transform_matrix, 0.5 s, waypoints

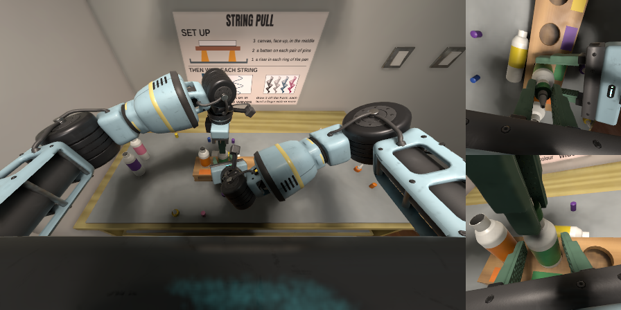R 485 37 951, 85 25 -46, 27 -96 -2, 51. L 488 35 1016, 1 0 -100, -100 3 -1, 23. Base. Head 0 50. Camera 127 0 1408, 64 0 -77, 0 -100 0
right matrix: 0.443 0.272 0.854 0.485 0.106 -0.962 0.252 0.037 0.890 -0.021 -0.455 0.951; gripper: 0.051
left matrix: -0.026 -1.000 0.009 0.488 -1.000 0.026 0.003 0.035 -0.003 -0.009 -1.000 1.016; gripper: 0.023
base: 0.000 0.000 0.000
head: 0.001 0.879

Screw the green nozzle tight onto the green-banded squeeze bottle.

right matrix: 0.443 0.272 0.854 0.485 0.106 -0.962 0.252 0.037 0.890 -0.021 -0.455 0.952
left matrix: -0.027 -1.000 0.008 0.489 -1.000 0.027 0.004 0.032 -0.004 -0.008 -1.000 1.018; gripper: 0.018
